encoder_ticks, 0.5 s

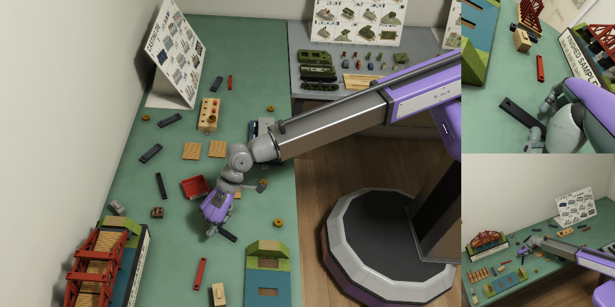R joints -20 76 284 28 -49 -51, 792 360 15, -1 -1 -100, 54 84 -1, 10, tips 17 27 104, 18 68 104, 6 37 87, -9 31 78, -18 32 70. Torso joints 702. Base. Camera 746 916 975, 2 -66 -75, -100 -6 2
1816,2913,284,2371,1490,1472,10,17,27,104,18,68,104,6,37,87,-9,31,78,-18,32,70,702,0,0,2048

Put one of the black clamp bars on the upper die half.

1814,2903,285,2378,1502,1466,10,17,28,104,17,68,105,6,37,87,-9,31,78,-18,33,71,702,0,0,2048
